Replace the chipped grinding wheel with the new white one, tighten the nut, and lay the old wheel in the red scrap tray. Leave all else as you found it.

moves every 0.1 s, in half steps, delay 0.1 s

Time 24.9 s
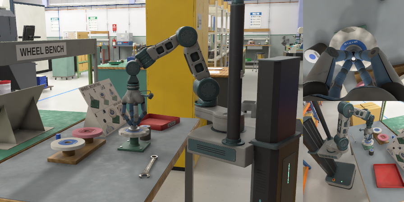C512 R478612664500600499403500474014t500484657i517500657m500517657r483500657e540511668

R502498501500378500500
R502498501500378500500
R502498501500378500500
R502498501500378500500
R502498501499376502500
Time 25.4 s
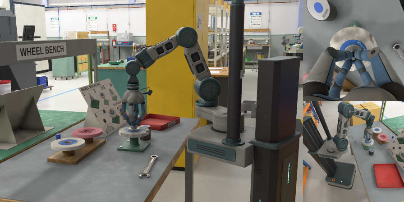C512 R478611664501600499491499400014t500484657i516500657m500517657r482500657e540512668

R502498501499376502500
R502498501501378502500
R500498500502388501500t500508496i486500492m501486492r512500494
R500498500500430500500t500503499i495500498m500495498r504500498
R502500501500486500500t500499500i501500500m500501500r499500500
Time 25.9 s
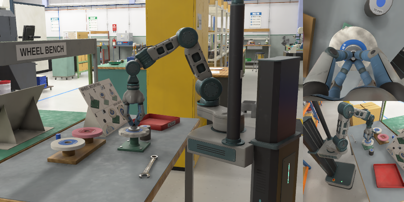C512 R478611664500600500584500446014t500483657i516500657m500517657r482500657e541512669

R502500501500550500500t500497500i503500500m500503500r497500500
R502500501500596500500t500495500i505500500m500505500r495500500e503504503
R500500500500618500500t500493500i508500500m500508500r493500500
R500500500500622500500i506500500m500506500r495500500
R498498499500622500500t500497500r498500500
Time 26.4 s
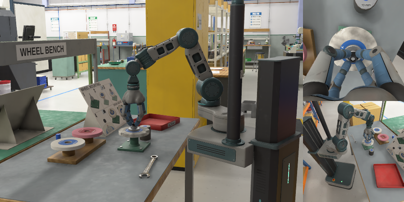C512 R478611664500600499551499414025t500478657i522500658m500522657r477500657e541513669

R498500499501622498500i501500500m500501500
R500500500500622500500
R498500499500622500500
R501500498500620500500
R500500500501620498500
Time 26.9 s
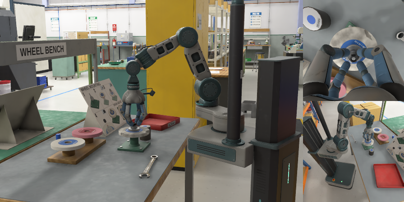C512 R478611664500600500445500416031t500475657i525500658m500525657r475500657e541512668

R500500500500622500500
R500500500500622500500
R501498502500622500500
R501500502500622500500
R500500500500622500500e499500502
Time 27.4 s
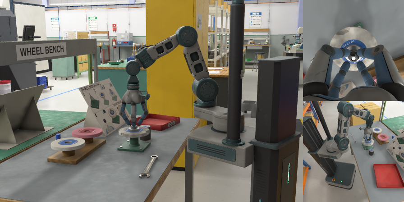C512 R478611664500600500401500511031t500475657i525500658m500525657r475500657e540511667

R500500500500622500500
R500500500500622500500
R500500500498620499500
R500498500500620500500
R502498501500622500500
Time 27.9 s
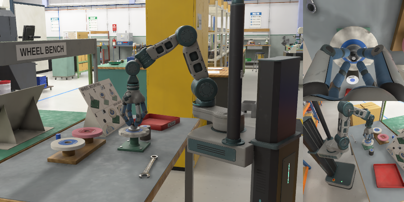C512 R478611664501600500465501594031t500475657i525500658m500525657r475500657e540510667

R500500500500622500500
R498500499500622500500t500505500i494500500m500495500r505500500
R500500500500622500500t500510500r510500500
R500500500500612500500t500504500i494500500m500495500
R500500500500572500500t500505500i494500500m500495500r504500500
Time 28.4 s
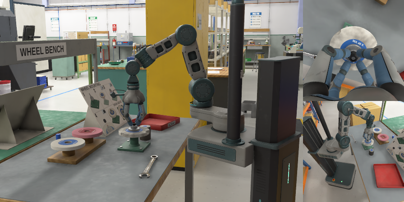C512 R478611664500600499568500573024t500479657i522500658m500522657r478500657e539509664

Rt500499500m500495500r499500500
R500500500t500503499i496500498m500497499r505500498
Rt500506497i491500495m500493496r512500495
Rt500509496i488500493m500490494r516500493
R500500500500474500500r514500493
R500500500500426500500
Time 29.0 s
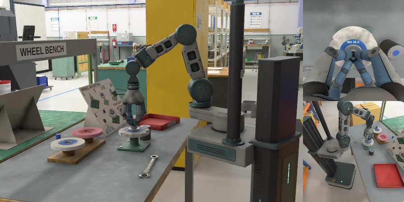C512 R478611664500600499588500548016t500482657i518500658m500517657r482500658e539509664

R500498500500392500500t500508496i488500494m500490495r514500493
R502498501500380500500t500509496i486500493m500489494r516500492
R502500501500378500500t500510495i484500492m500487493r518500491e505506512
R502500499500376500500t500511495i483500491m499486493r518500490
R502500501500376500500
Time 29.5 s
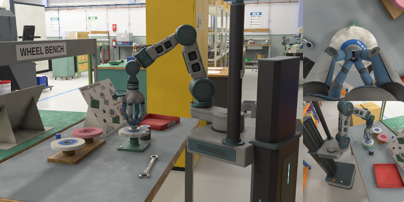C512 R477611664500600500518500598015t500483657i517500657m500516656r483500657e539510665

R502500501500378500500
R502500501500378500500
R502500501500378500500
R502500501500378500500
R502500501498378499500
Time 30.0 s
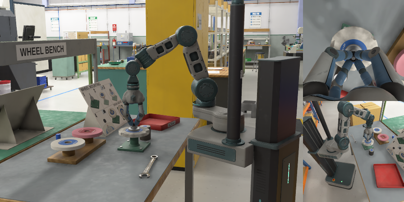C512 R477611664500600500419500559014t500483657i517500657m500517656r483500657e540510667

R502500501498378499500
R502500501500378500500
R502500501500378500500
R502500501500376500500
R502500501500376500500
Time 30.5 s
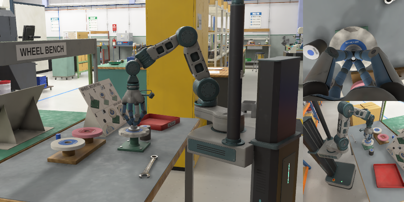C512 R477611664500600499411500454014t500483657i517500657m500517656r483500657e540511668

R502500501500378500500
R502500501500378500500
R502500501500378500500t500510495m499486493
R502500501499378502500m499486493
R502500501499378502500m499486493
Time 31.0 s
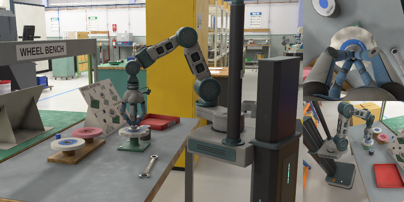C512 R477611663501600499491499400014t500483657i517500657m500517656r483500657e540512668

R502500501500378500500m499486493
R502502501500378500500m499487493
R502502501500406500500t500505498i491500496m499493497r510500496
Rt500501500i499500500m500501500r499500500
R500502500500518500500t500498500i502500500m500502500r498500500e503508505
